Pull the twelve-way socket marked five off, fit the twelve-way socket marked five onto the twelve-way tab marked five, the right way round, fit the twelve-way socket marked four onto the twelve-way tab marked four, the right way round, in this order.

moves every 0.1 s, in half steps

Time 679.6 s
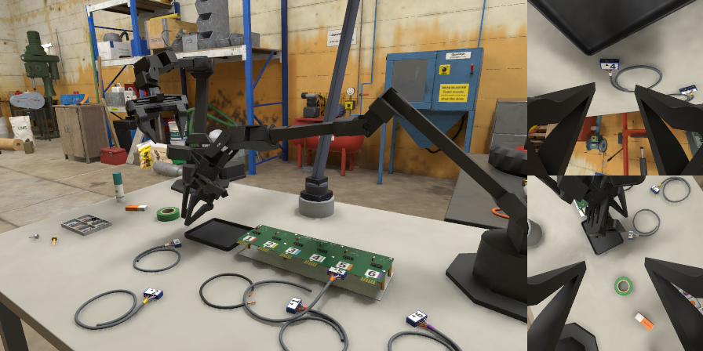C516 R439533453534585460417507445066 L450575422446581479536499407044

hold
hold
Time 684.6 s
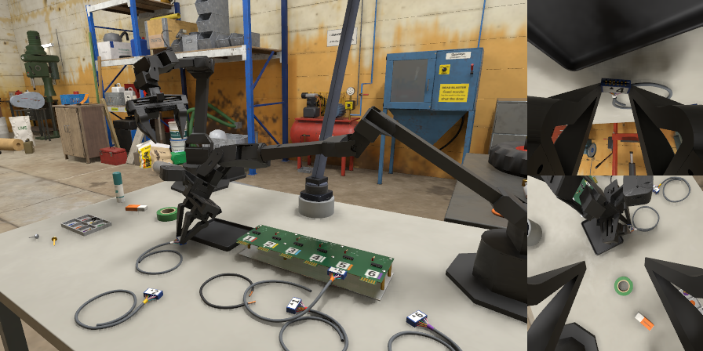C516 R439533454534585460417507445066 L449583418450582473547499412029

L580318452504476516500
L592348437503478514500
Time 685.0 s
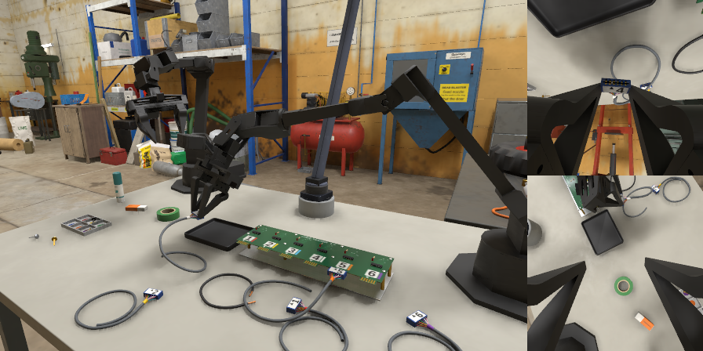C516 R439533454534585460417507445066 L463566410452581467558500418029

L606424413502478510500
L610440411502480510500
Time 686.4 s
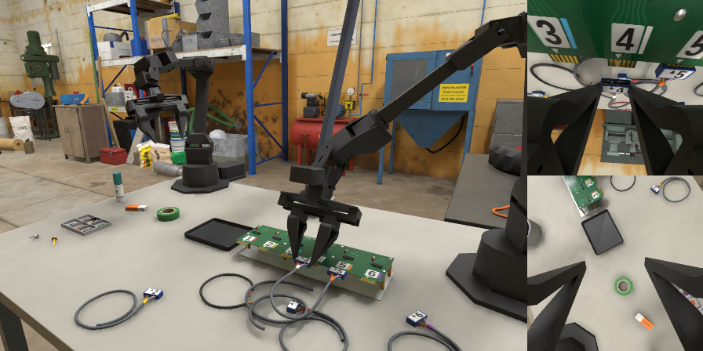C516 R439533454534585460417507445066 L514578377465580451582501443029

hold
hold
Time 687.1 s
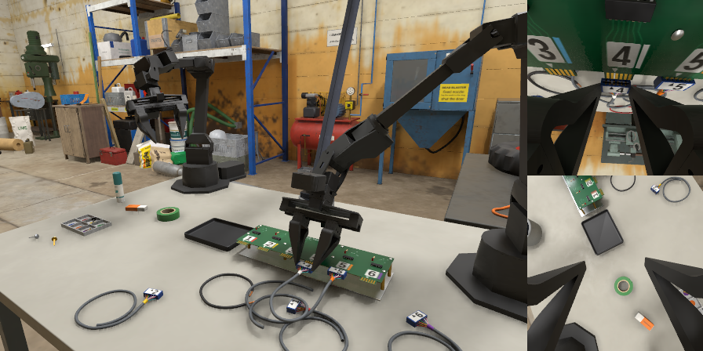C516 R439533454534585460417507445066 L515580378465580451582501443029

L502490506
L502488506
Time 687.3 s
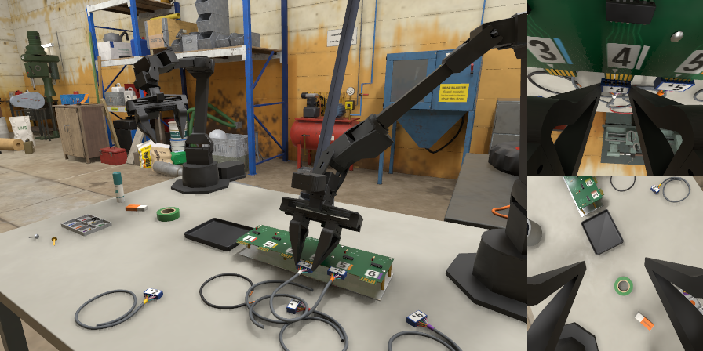C516 R439533454534585460417507445066 L515580378465580451582501443029

L500488504501498502500
hold
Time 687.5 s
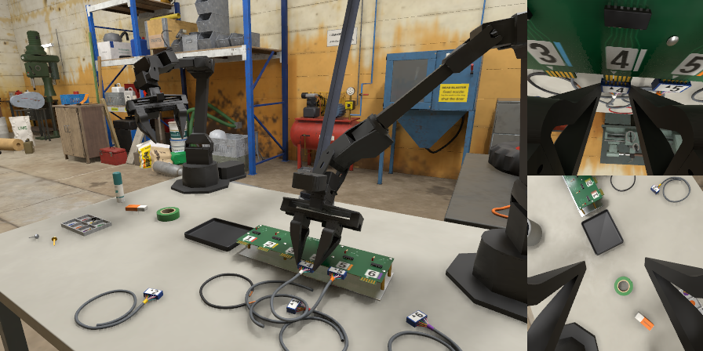C516 R439533454534585460417507445066 L515580378466580451583500444029

hold
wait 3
L496486506
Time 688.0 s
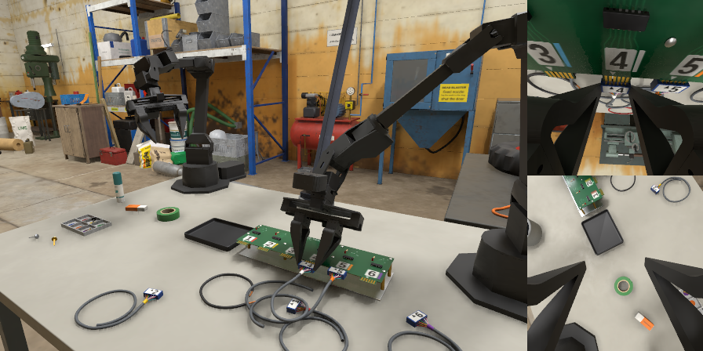C516 R439533454534585460417507445066 L516580378467580451583500444029

L498486507
hold
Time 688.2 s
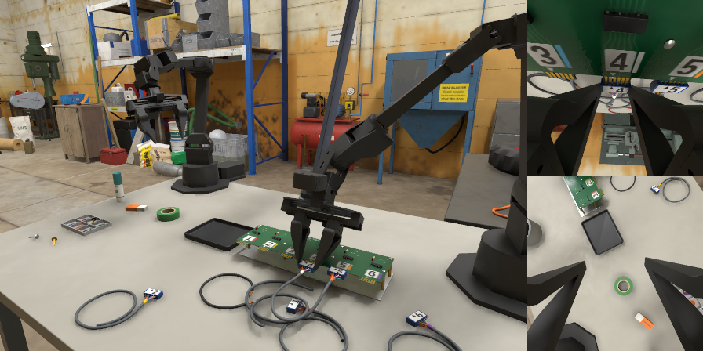C516 R439533454534585460417507445066 L516580378467580451583500444029

L498486507
hold
L500488511501500504500
L501488513
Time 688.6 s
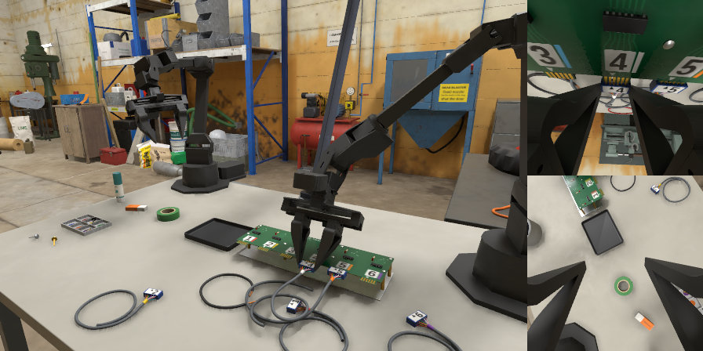C516 R439533454534585460417507445066 L516580378467580450583500444029

L502490516
L503490520503502503500
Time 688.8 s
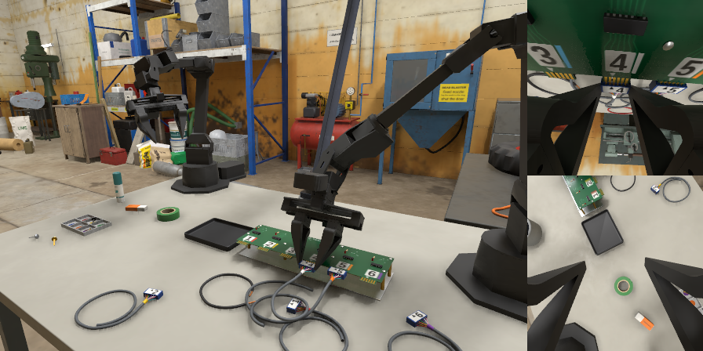C516 R439533454534585460417507445066 L516580379467580450583500445029

L504492522503504503500
hold
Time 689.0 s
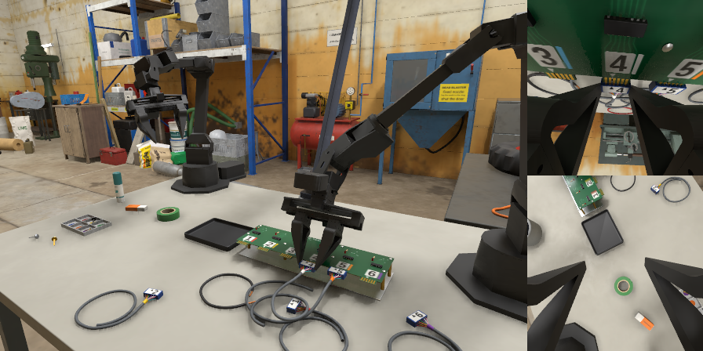C516 R439533454534585460417507445066 L516580379467580450583500445029

hold
L506492532505506502500
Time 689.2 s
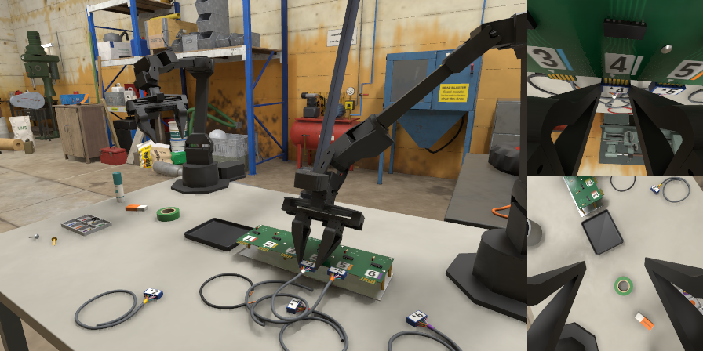C516 R439533454534585460417507445066 L516580379467580450583500445029

L510494543507508502500
L512496549507510502500
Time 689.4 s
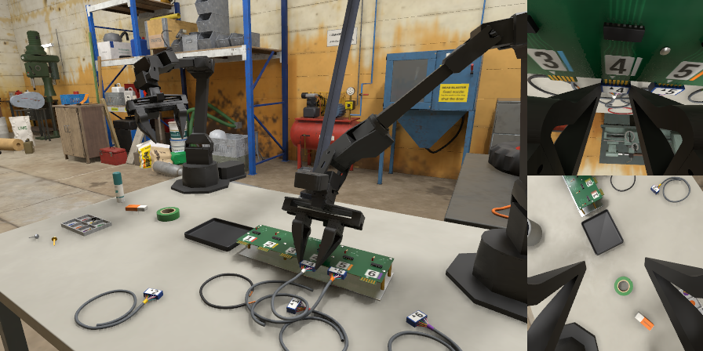C516 R439533454534585460417507445066 L517580379467580450583500444029

L514498553509510501500
L512498553
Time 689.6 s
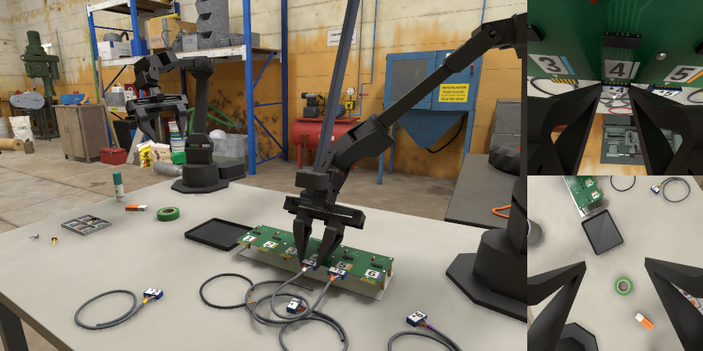C516 R439533454534585460417507445066 L517580380466580451583500444029

L510498554511510500500
hold
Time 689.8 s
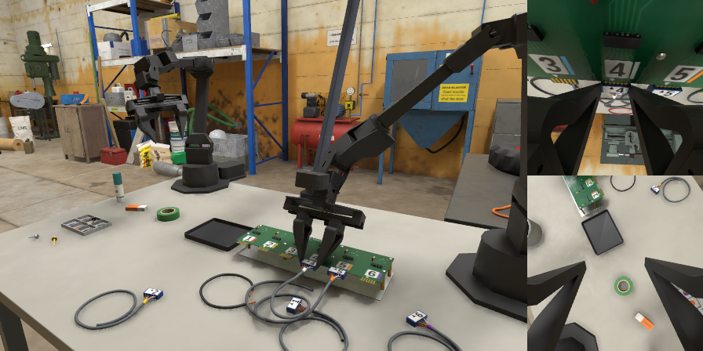C516 R439533454534585460417507445066 L517580380466580451583500444029

hold
L506496543510508503500
L503494531508504503500
L500490517506502504500
L498488507504500505500
L496486501
L495484498502500506500
L496484500
L496486501
hold
hold
L494490502501500504500
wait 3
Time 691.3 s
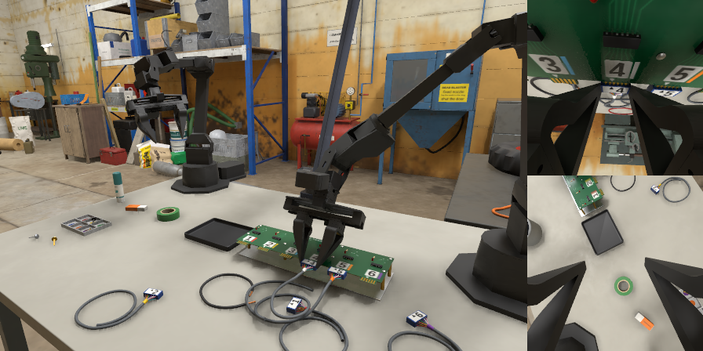C516 R439533454534585460417507445066 L517580380466580451583500444029

L494490502501500504515
hold
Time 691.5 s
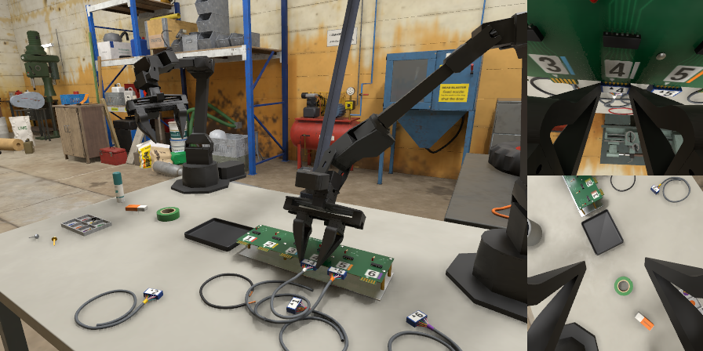C516 R439533454534585460417507445066 L517580380466580451583500444030

hold
hold
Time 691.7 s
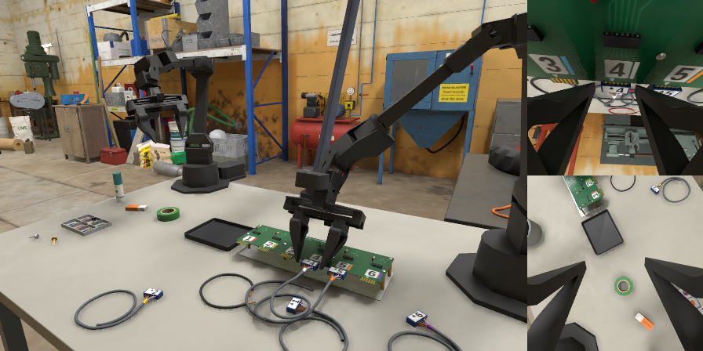C516 R439533454534585460417507445066 L517580380466580451583500444044

L494482502
L492462507503500507500
L494440511
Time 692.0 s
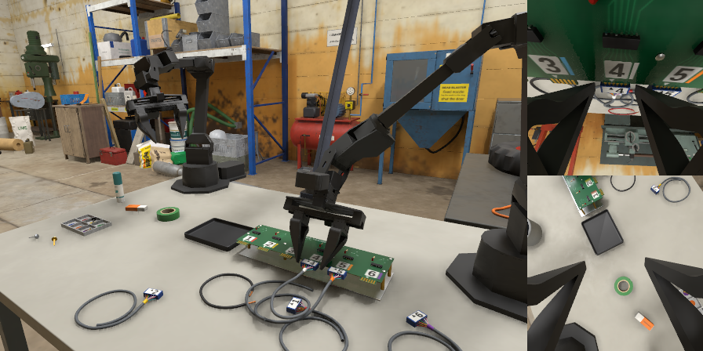C516 R439533454534585460417507445066 L517580380467581451583499444044

L496416517
L500394522
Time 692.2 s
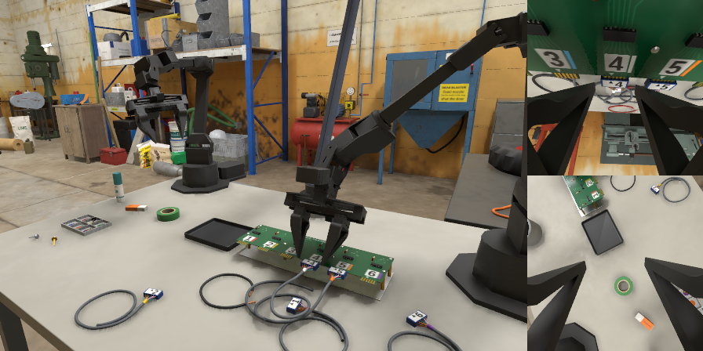C516 R439533454534585460417507445066 L518577381467580451583499444044

L506372526504502509500
L511364528
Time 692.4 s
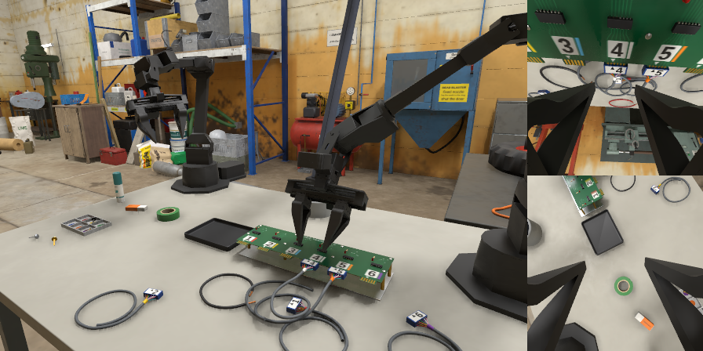C516 R439533454534585460417507445066 L518570382467580451582499443044

L510372526
L508396521
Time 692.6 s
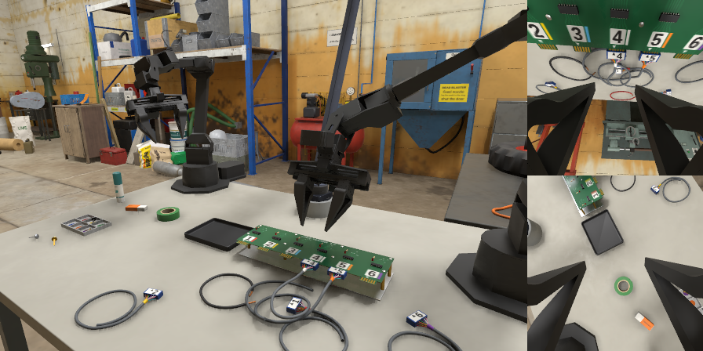C516 R439533454534585460417507445066 L520561384466580451582500443044

L503428514
hold
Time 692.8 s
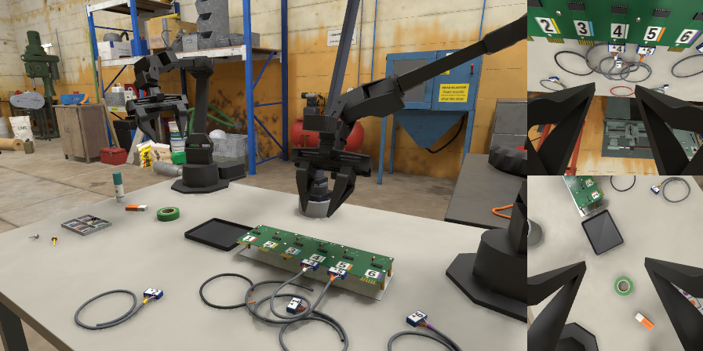C516 R439533454534585460417507445066 L520556385466580451582500443044

hold
L495470504
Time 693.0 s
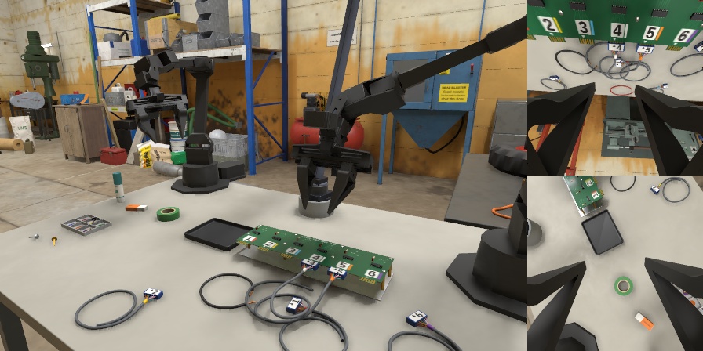C516 R439533454534585460417507445066 L521556385466580451582500443044

hold
hold
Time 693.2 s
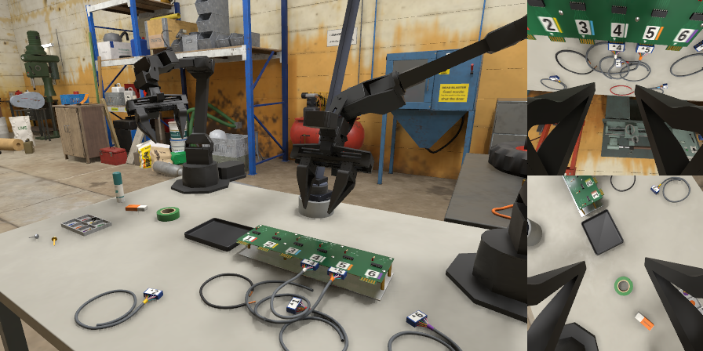C516 R439533454534585460417507445066 L521555385466580451582500443044

L495472504
hold
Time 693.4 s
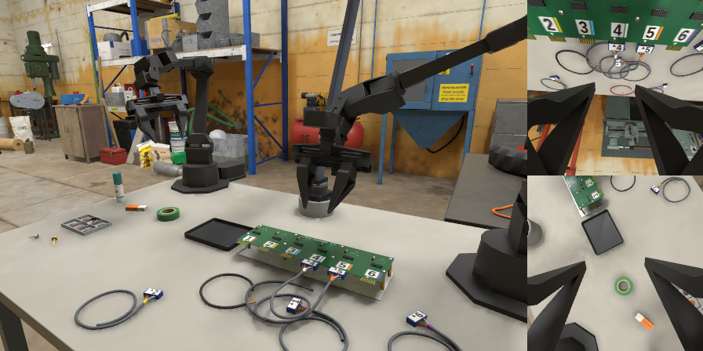C516 R439533454534585460417507445066 L521555385466580451582500443044

hold
hold
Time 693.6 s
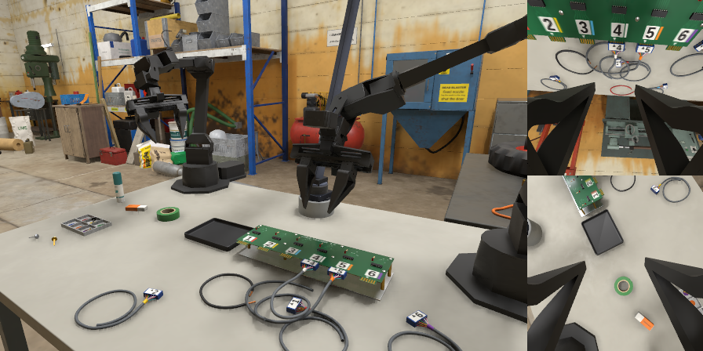C516 R439533454534585460417507445066 L521555385466580451582500443044

hold
hold
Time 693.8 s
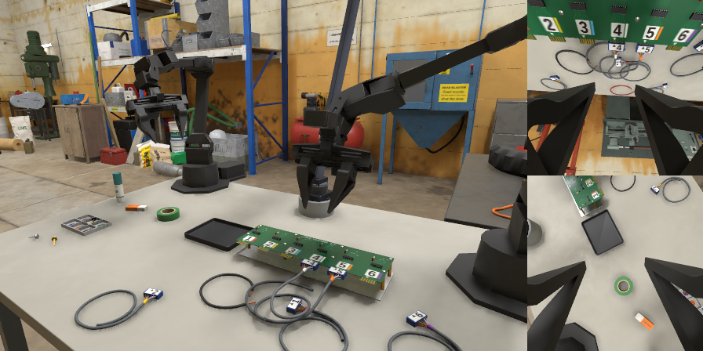C516 R439533454534585460417507445066 L521555385466580451582500443044

done
